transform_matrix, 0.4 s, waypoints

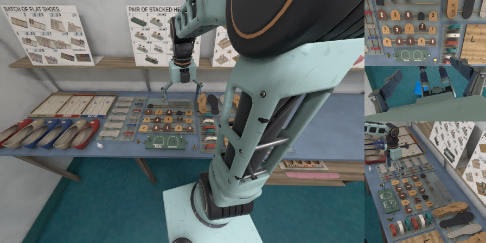R 432 5 308, 0 0 -100, 0 -100 0, 138. Base. Camera -6 116 693, 62 -16 -77, -25 -97 0
matrix: 1.000 0.000 0.000 0.432 0.000 -1.000 0.002 0.005 0.000 -0.002 -1.000 0.308; gripper: 0.138
base: 0.000 0.000 0.000

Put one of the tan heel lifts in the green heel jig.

matrix: 1.000 0.000 0.000 0.432 0.000 -1.000 0.000 0.005 0.000 0.000 -1.000 0.308
base: 0.011 0.021 -0.153
